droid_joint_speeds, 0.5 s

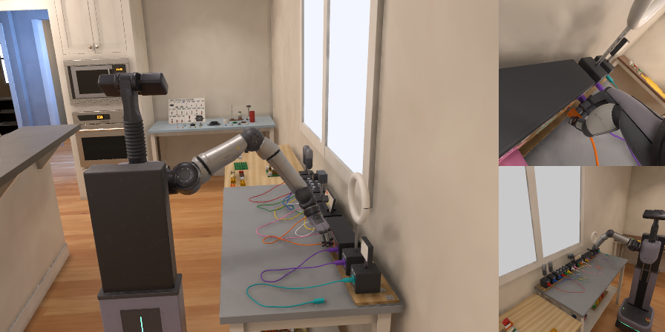R joints 146 54 -69 87 132 29 -43, 55 -670 856, 5 -23 -97, -97 -23 0, 7, tips 15 32 104, 16 53 106, 3 50 105, -10 44 101. Torso joints 760. Base. Camera -1286 -337 1582, 96 -4 -29, -5 -100 -4

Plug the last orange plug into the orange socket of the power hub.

[0.03, 0.09, 0.03, -0.17, 0.01, 0.10, -0.07, 1.00, 0.000, 0.000, 0.000, 0.000, 0.000, 0.000, 0.000, 0.000, 0.000, 0.000, 0.000, 0.000, 0.000, 0.000, 0.000, 0.000]
